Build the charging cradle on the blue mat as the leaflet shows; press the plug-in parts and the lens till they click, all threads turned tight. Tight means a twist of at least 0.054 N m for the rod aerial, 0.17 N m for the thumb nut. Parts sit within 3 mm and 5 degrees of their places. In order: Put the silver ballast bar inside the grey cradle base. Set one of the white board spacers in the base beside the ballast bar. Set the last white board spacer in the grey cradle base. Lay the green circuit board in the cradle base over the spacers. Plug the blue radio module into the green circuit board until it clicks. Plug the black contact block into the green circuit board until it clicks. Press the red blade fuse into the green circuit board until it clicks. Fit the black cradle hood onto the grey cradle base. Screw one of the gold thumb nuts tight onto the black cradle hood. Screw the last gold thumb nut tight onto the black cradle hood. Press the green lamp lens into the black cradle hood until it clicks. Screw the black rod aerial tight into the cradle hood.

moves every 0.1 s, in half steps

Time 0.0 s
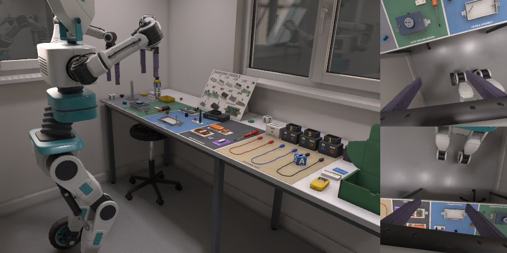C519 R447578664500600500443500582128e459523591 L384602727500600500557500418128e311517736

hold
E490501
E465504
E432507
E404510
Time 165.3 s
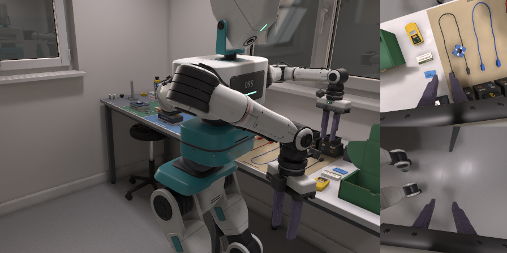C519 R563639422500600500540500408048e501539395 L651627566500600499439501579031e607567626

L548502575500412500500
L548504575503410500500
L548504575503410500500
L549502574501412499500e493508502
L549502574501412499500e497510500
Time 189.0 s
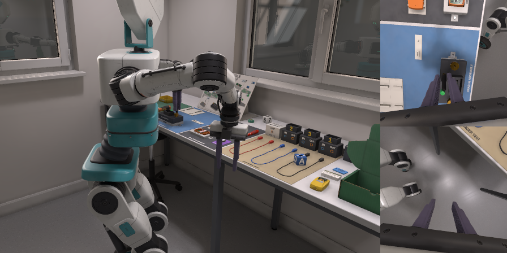C519 R536639513500600500594500465048e512539450 L482641715500600500447500415021e413565684

L500500500500392500500
L500500500498394501500e503504501
L500500500498394501500
L500500500500394500500e499508498
L500500500500394500500
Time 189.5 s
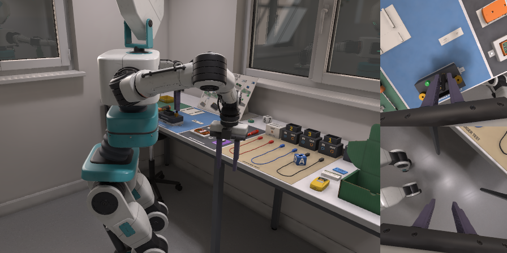C519 R536639513500600500594500465048e512538449 L482640715500600500544500410021e413566684

L500500500500394500500
L500502500500394500500e500504500
L502500499500394500500
L500500500500394500500
L500500500500394500500e500502500
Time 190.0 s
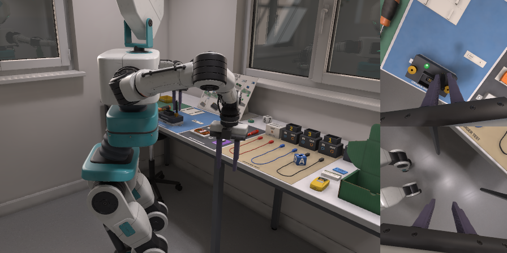C519 R536639513500600500594500465048e512538450 L482641715500600500600500491021e413566684

L500500500500394500500
L500500500500394500500e500504500
L500500500500394500500
L500500500500394500500e499508498
L500500500500394500500
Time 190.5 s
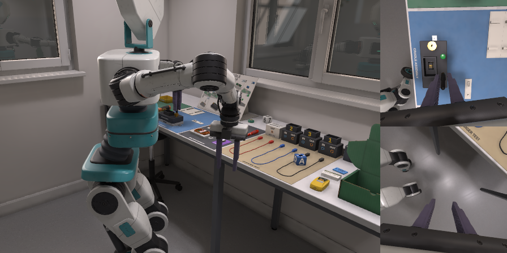C519 R536639513500600500594500465048e512538449 L482641715499600500560500580021e414567684

L500500500500392500500
L500500500500400500479e497502499
L500500500502434499500
L498500501502470499500
L497500499500490500500
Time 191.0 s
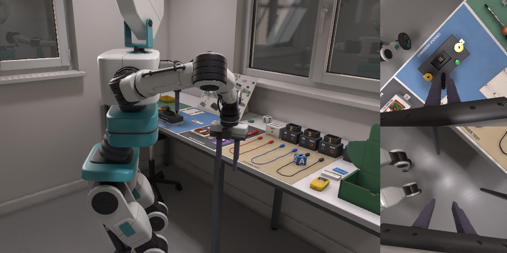C519 R536639513500600500594500465048e512539450 L482641715500600500492500600012e413568684

hold
hold
L499500498500500500500
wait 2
L497500499500546500500
L497500499500592500500e497500499
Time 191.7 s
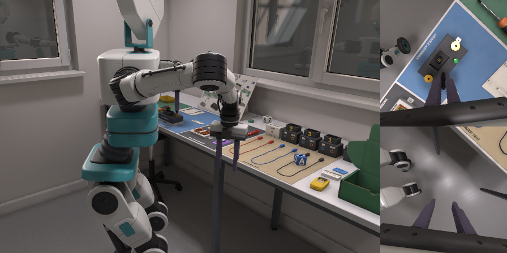C519 R536639513500600500594500465048e512539449 L482641715500600500515500599012e413567684

L497500499500606500500
L498500501500608500500e500500500
L498500501500608500500
L498500501500608500500
L498500501500608500500e500500500
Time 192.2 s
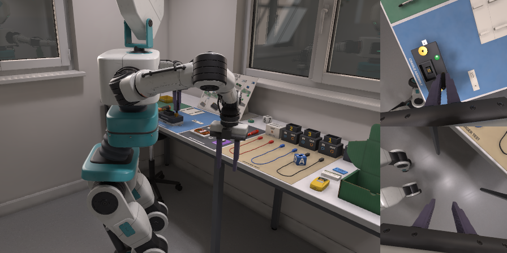C519 R536639513500600500594500465048e512539449 L481641714500600500592500538012e413566684

L501500502500606500500
L501500502500606500500
L501500502500608500500e503500501
L501500502500608500500
L501500502500608500500
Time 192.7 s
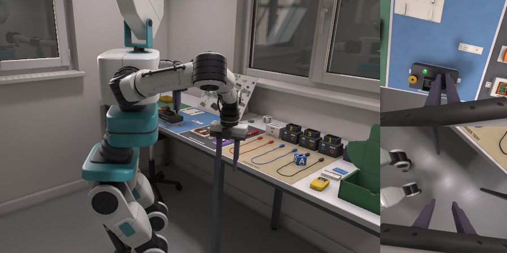C519 R536639513500600500594500465048e512538450 L481641714500600500581500441012e413566684

L503500501500608500500e503500501
L503500501500606500500
L503500501500606500500
L504500500500608500500e503498501
L504500500500608500500
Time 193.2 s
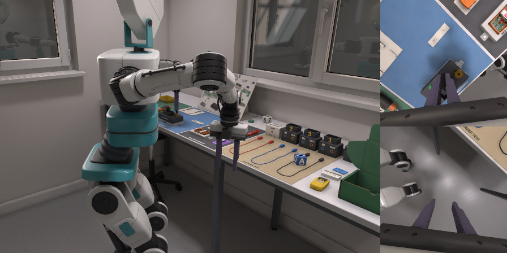C519 R536639513500600500594500465048e512538450 L481641715500600500491500400012e413565684

L504500498500608500500
L504500498500608500500e503500501
L504500498500608500500
L504500498500608500500
L503500497500608500500e500500500
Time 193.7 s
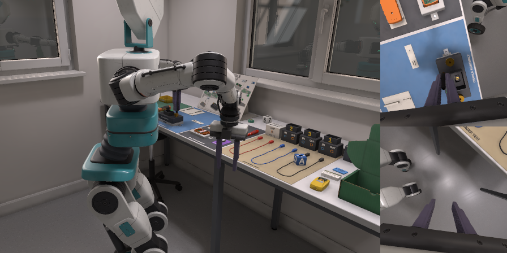C519 R536639513500600500594500465048e512538450 L481641715500600500410500456012e413564684

L503500497500608500500
L503500497500608500500
L502500495500608500500e500500500
L500500496500608500510
L500500496500608500509
